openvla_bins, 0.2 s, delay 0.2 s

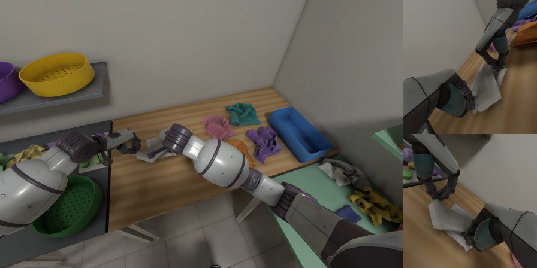R -147 74 754, -1 61 80, -41 -73 55, 0, tips 20 54 153, 31 63 155, 5 58 152. L -318 77 734, 3 54 84, -41 77 -48, 0, tips 25 -57 152, 30 -75 153, 8 -66 156. Base. Head -7 51. Camera 694, 0 -63 -78

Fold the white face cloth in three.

128 128 128 128 128 128 0 128 128 128 128 128 128 128 128 128 128 128 128 128 128 128 0 128 128 128 128 128 128 128 128 128 128 128 128 128 128
